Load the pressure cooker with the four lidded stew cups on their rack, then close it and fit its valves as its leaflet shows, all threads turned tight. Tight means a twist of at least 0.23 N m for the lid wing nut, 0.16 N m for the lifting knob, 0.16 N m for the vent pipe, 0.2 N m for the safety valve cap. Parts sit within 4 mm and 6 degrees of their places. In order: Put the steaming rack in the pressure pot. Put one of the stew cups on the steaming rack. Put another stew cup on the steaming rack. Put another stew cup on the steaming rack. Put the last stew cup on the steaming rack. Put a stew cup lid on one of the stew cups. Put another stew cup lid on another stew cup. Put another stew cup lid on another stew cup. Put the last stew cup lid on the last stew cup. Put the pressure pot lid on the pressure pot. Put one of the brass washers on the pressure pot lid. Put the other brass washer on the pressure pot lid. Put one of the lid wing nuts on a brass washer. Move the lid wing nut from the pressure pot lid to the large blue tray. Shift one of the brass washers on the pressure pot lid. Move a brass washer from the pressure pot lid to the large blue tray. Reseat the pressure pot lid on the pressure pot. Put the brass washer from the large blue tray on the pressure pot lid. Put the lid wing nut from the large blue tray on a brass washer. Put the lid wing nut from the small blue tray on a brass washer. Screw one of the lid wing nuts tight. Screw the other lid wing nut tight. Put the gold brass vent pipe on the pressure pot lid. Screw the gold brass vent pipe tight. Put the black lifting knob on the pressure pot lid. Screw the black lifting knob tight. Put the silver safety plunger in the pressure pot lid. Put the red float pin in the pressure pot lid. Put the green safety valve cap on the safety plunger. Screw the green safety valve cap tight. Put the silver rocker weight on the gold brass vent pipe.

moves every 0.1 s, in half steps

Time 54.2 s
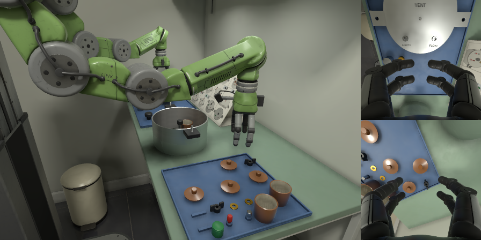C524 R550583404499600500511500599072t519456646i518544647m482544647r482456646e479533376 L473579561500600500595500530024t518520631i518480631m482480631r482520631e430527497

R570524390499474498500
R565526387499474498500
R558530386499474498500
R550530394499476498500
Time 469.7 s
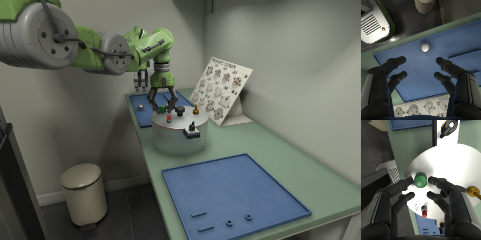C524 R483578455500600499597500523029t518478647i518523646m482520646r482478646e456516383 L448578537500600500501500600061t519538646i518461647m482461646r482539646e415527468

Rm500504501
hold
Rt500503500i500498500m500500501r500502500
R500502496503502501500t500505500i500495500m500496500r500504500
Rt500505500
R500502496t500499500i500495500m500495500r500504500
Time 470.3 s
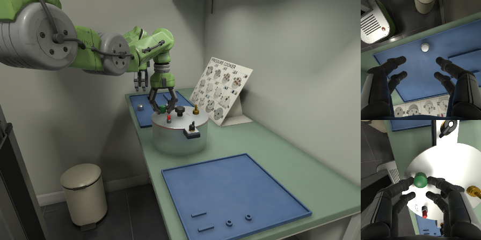C524 R483579455499600500597500522024t518480647i518520647m482518646r482481646e456516382 L448578537500600500501500600061t519538646i518461647m482461646r482539646e415527468

Ri500501500m500495500r500504500
Rt500500499m500495500r500504500
R498500496m500495500r500504501
Rm500495500r500504500
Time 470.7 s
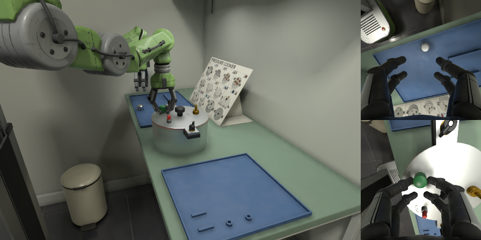C524 R483579455499600500597501522026t518479647i518520647m482513647r482485646e456516382 L448578537500600500501500600061t519538646i518461647m482461646r482539646e415527468

Rt500500501m500495500r500505500
Rt500500501m500495500r500506500
Rm500495500
Rt500500499r500505500
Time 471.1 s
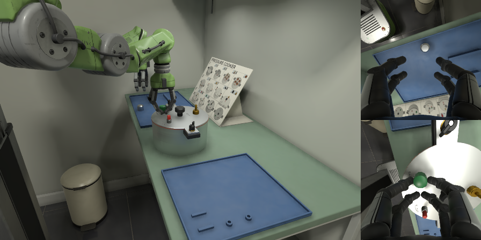C524 R483579455499600500597501522026t518479647i518521647m482507647r482490647e456516382 L448578537500600500501500600061t519538646i518461647m482461646r482539646e415527468

Rt500508498i500492498m500493497r500508497
Rt500520492i500474489m500476486r500524486
R498498496500502500500t500530485i500461478m500463473r500537473
R498498496500506500500t500532482i500458473m500460468r500540469
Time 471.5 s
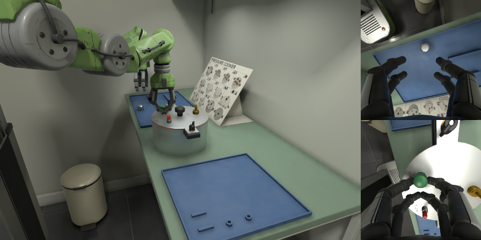C524 R483579455499600500598501522020t518482646i518518646m482504646r482494646e456517382 L448578537500600500501500600061t519538646i518461647m482461646r482539646e415527468

R497496499500514500500
R495496498502532499500t500531483i500458474
R491496499502552499500
R487496501500582500500
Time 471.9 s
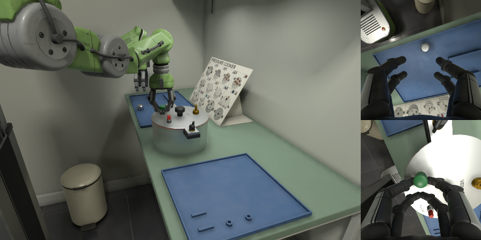C524 R482579455500600501600500501019t518483646i518518646m482503645r482494645e455518382 L448578537500600500501500600061t519538646i518461647m482461646r482539646e415527468

R484496503500606500500e495504504
R485496506500620500500
R487496510500622500500
R490496513500622500500
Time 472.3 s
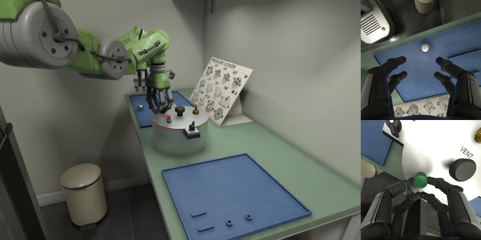C524 R479579456499600500572500430019t518482646i518518646m482503645r482494645e454519383 L448578537500600500501500600061t519538646i518461647m482461646r482539646e415527468

R493496514502624499500
R497496514502624499500
R502496514500622500500
R506496515500622500500
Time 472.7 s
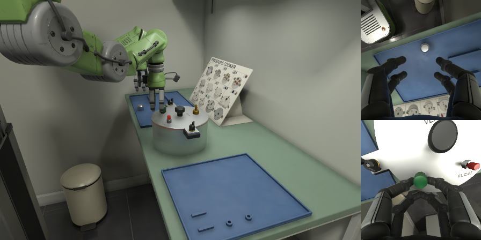C524 R477579460499600500494500400019t518482646i518518646m482503645r482494645e454521386 L448578537500600500501500600061t519538646i518461647m482461646r482539646e415527468

R510498513500622500500
R513498510500624500500
R516496506500624500500
R519496503499624498500
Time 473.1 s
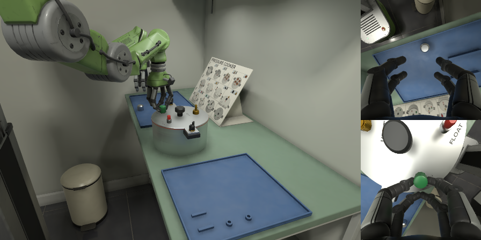C524 R479579464499600501421500439019t517482646i518518646m482503645r482494645e456522389 L448578537500600500501500600061t519538646i518461647m482461646r482539646e415527468

R520498500499624498500
R520498496500622500500
R520496491500622500500
R519498488500622500500
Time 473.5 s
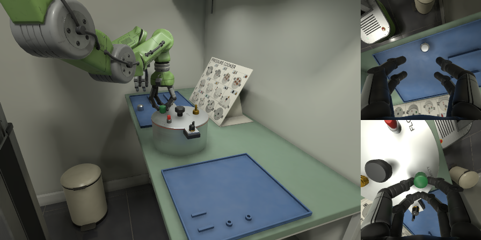C524 R483579465500600501402500520019t517483646i518518646m482503645r482494645e457523391 L448578537500600500501500600061t519538646i518461647m482461646r482539646e415527468

R517498484498622501500
R513498479499622503500
R510498478501622502500i499458474
R505498476500622500500i499457473
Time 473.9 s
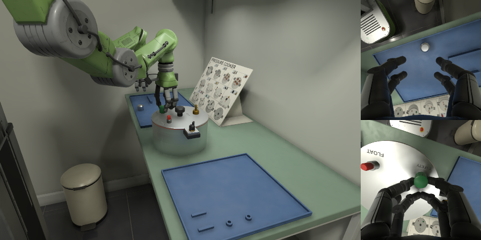C524 R486580462500600501451499587019t518483646i518518646m482503645r482494645e459526389 L449578537500600500501500600061t519538646i518461647m482461646r482539646e415527468

R501496476498622501500i499457473
R496498476499624503500t501530484i499458474
R494498476499622503500i498457473
R489498479501622502500i498458473
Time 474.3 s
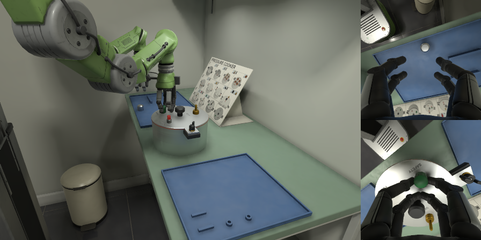C524 R487580458500600501533499594019t518483646i518518646m482503645r482494645e458529386 L449578537500600500501500600061t519538646i518461647m482461646r482539646e415527468

R488498481500614500500i498458473
R491496489500574500500i498458473
R494496496499530503500i498458473
Ri498458473
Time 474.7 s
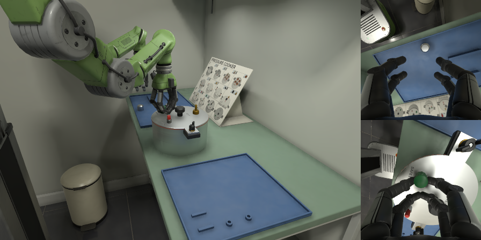C524 R485580456500600501577499564019t518483646i518518646m482503645r482494645e457531385 L448578537500600500501500600061t519538646i518461647m482461646r482539646e415527468

R499496498500500500500i498458473
Ri498458473
Ri498458473
Rt500524488i499466482m500469478r500531479
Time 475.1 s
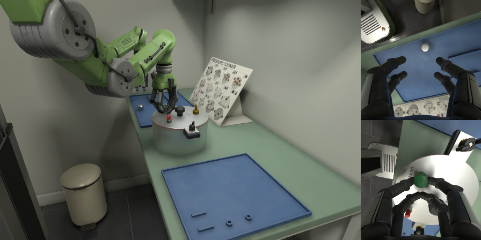C524 R485580456500600500578500563019t518483646i518518646m482503645r482494645e457530385 L448578537500600500501500600061t519538646i518461647m482461646r482539646e415527468

R498496501500494500500t500508497i499487496m500488494r500512495
R499494503502490499500t500499500i500500501m500501500r500499500
R499494503502488499500t500499500i500501500
R498496501501484502500t500499499i500502499m500501499r500499499
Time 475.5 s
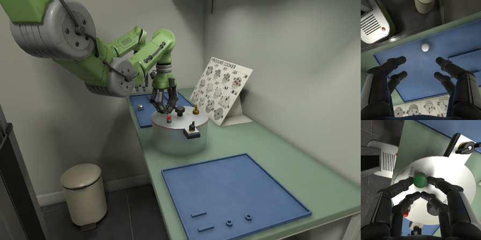C524 R485579456500600500575499566023t518480647i518519647m482505646r482492646e457530385 L448578537500600500501500600061t519538646i518461647m482461646r482539646e415527468

R501498502500474500500t500499499i500502499m500501499r500499499
R503498501500462500500t500496500i500505500m500506500r500494500
R504494505500432500500t500494501m500513501r500487501
R507488510500404500500t500496500i500503500m500515501
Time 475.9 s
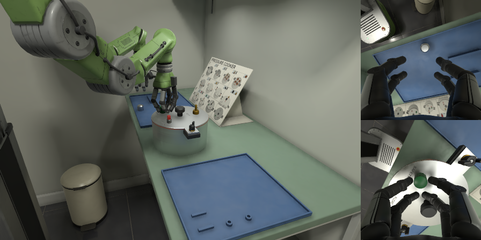C524 R486579458500600500552500586032t518476646i518524646m482511646r482487646e458529386 L448578537500600500501500600061t519538646i518461647m482461646r482539646e415527468

R504486514500388500500t500499500i500499500
R500486515500386500500t500503500r500496500
R496492515500384500500t500504500
R493494514502384499500
